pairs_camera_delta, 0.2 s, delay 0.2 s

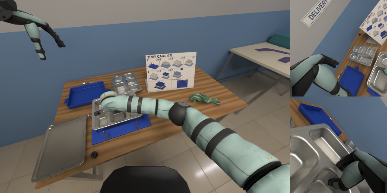R -183 73 602, 4 66 75, -32 -71 63, 23, tips 13 18 105, 18 54 106, 4 54 105. L -311 -158 326, 0 67 74, 0 74 -67, 81, tips 13 10 103, 18 -89 104, 3 -90 105. Base. Head 0 42. Camera 607, 0 -67 -75

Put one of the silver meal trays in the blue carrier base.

R: position x=+0 y=+4 z=+5 grip=-15 thumb thumb_x=+4 thumb_y=+34 thumb_z=-14 index index_x=-1 index_y=-24 index_z=-11 middle middle_x=+0 middle_y=-11 middle_z=-5 | L: position x=+0 y=+0 z=+0
